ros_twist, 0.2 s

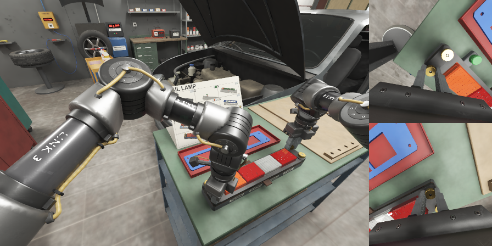R 689 -402 66, 0 0 -100, 28 -96 0, 23. L 418 -62 65, 0 0 -100, 88 -48 0, 23. Base. Camera 137 10 556, 80 10 -59, 12 -99 0

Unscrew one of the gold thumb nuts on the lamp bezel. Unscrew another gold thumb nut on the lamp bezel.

right_twist: {linear: {x: 0.000, y: 0.000, z: 0.000}, angular: {x: 0.00, y: 0.00, z: 2.11}}
right_gripper: {position: 0.000}
left_twist: {linear: {x: 0.000, y: 0.005, z: 0.000}, angular: {x: 0.00, y: 0.00, z: 2.12}}
left_gripper: {position: 0.000}
cmd_vel: {linear: {x: 0.000, y: 0.000}, angular: {z: 0.00}}
